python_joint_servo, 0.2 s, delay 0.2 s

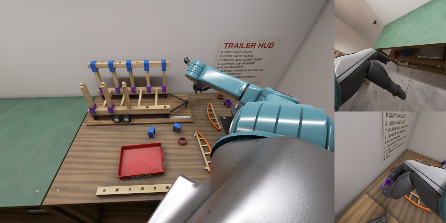R joints -14 63 22 97 22 -91 136, 345 -698 111, 45 -27 -85, -63 -77 -9, 27, tips 15 25 124, 21 66 125, 4 67 125. L joints 51 74 -32 117 65 -78 35, 472 378 241, 0 0 -100, -100 0 0, 96, tips 15 12 123, 21 -106 124, 4 -106 125. Torso joints 362. Base. Head -54 44. Camera 98 -67 562, 42 -59 -69, -81 -58 0
right.servo_j([-0.240, 1.100, 0.379, 1.694, 0.381, -1.595, 2.368])
right.gripper.move(0.027)
right.move_thumb(0.015, 0.025, 0.124)
right.move_index(0.021, 0.066, 0.125)
right.move_middle(0.004, 0.067, 0.125)
left.servo_j([0.891, 1.300, -0.566, 2.042, 1.140, -1.356, 0.618])
left.gripper.move(0.096)
left.move_thumb(0.015, 0.012, 0.123)
left.move_index(0.021, -0.106, 0.124)
left.move_middle(0.004, -0.106, 0.125)
torso.move(0.362)
base.move(0.000, 0.000, 0.000)
head.move(-0.949, 0.760)

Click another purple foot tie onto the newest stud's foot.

right.servo_j([-0.002, 1.273, 0.116, 1.851, 0.558, -1.675, 2.198])
right.gripper.move(0.012)
right.move_thumb(0.017, 0.045, 0.119)
right.move_index(0.021, 0.053, 0.122)
right.move_middle(0.004, 0.061, 0.123)
left.servo_j([0.891, 1.299, -0.566, 2.042, 1.140, -1.355, 0.618])
